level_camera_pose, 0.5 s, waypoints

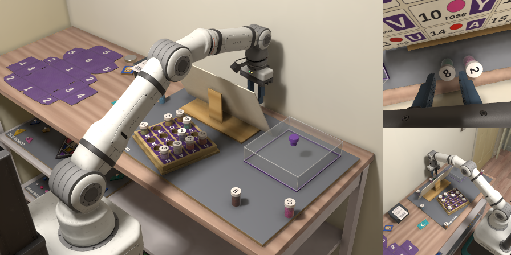R 171 907 1430, 0 100 -1, -61 0 79, 36. Base. Camera 996, -3 58 81, 100 5 0
R543727607500600499439500579036 B500500500

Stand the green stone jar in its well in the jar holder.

R543733607500600500439500579036
